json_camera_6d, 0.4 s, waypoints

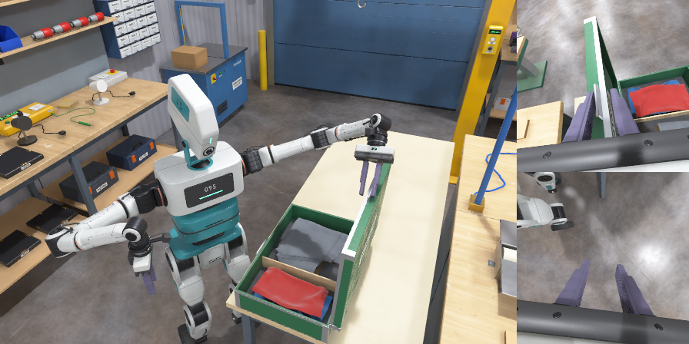R -366 388 1317, 4 82 57, 17 55 -82, 45. L 376 71 1317, -23 95 -20, -88 -12 47, 28. Base. Camera 1319, -4 -82 -57
{"right": {"position": [-0.366, 0.388, 1.317], "rotation": [0.984, -0.133, 0.118, 0.172, 0.553, -0.815], "gripper": 0.045}, "left": {"position": [0.376, 0.071, 1.317], "rotation": [-0.424, -0.282, -0.861, -0.875, -0.116, 0.469], "gripper": 0.028}, "base": [0.000, 0.000, 0.000]}

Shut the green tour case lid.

{"right": {"position": [-0.366, 0.388, 1.317], "rotation": [0.984, -0.133, 0.118, 0.172, 0.553, -0.815], "gripper": 0.045}, "left": {"position": [0.365, 0.067, 1.320], "rotation": [-0.417, -0.282, -0.864, -0.875, -0.134, 0.466], "gripper": 0.022}, "base": [0.000, 0.000, 0.000]}
